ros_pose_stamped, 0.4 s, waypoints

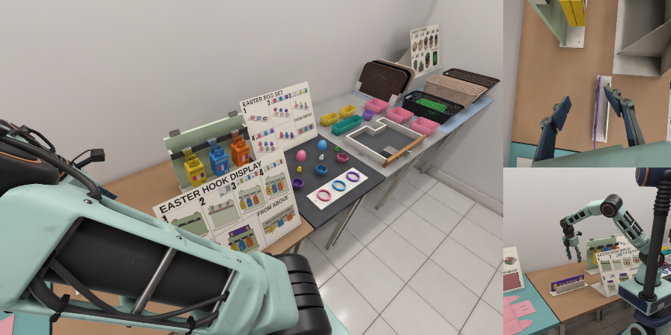R 499 217 201, 11 -27 -96, -94 -34 -1, 78. Base. Camera -12 90 694, 60 -40 -70, -55 -83 0
pose: {position: {x: 0.4993, y: 0.2170, z: 0.2014}, orientation: {x: 0.809, y: -0.570, z: 0.122, w: 0.079}}
gripper: {position: 0.0779}
base: {forward: 0.0000, left: 0.0000, turn_left: 0.000}

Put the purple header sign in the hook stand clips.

pose: {position: {x: 0.4712, y: 0.2828, z: 0.1214}, orientation: {x: 0.707, y: -0.693, z: 0.100, w: 0.094}}
base: {forward: 0.0001, left: 0.0002, turn_left: 0.000}
